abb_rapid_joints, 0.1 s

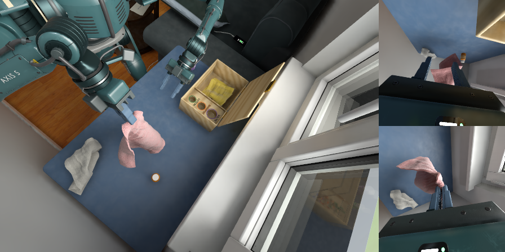R joints 104 40 -70 101 84 -96 131, 513 -152 1134, 49 12 -86, 82 29 50, 4. L joints 72 58 -83 121 96 -40 -24, 412 68 910, 17 -75 -64, 98 21 1, 50. Torso joints 336. Base. Camera 693 -198 1576, -15 33 -93, 64 75 17
T_ROB_R: MoveAbsJ [103.9,40.3,-69.8,101.4,83.7,-96.3,131.4], vmax, fine, tool0;
T_ROB_R: g_MoveTo 4.4;
T_ROB_L: MoveAbsJ [72.5,58.0,-83.3,121.2,95.6,-39.7,-23.8], vmax, fine, tool0;
T_ROB_L: g_MoveTo 50.1;
Set_torso [336.1];
Set_base [0.0,0.0,0.0];

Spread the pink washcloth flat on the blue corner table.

T_ROB_R: MoveAbsJ [104.1,40.8,-69.5,102.3,84.3,-96.7,125.6], vmax, fine, tool0;
T_ROB_R: g_MoveTo 0.0;
T_ROB_L: MoveAbsJ [72.0,57.9,-83.1,121.1,95.8,-38.8,-24.2], vmax, fine, tool0;
Set_base [0.0,0.1,0.0];
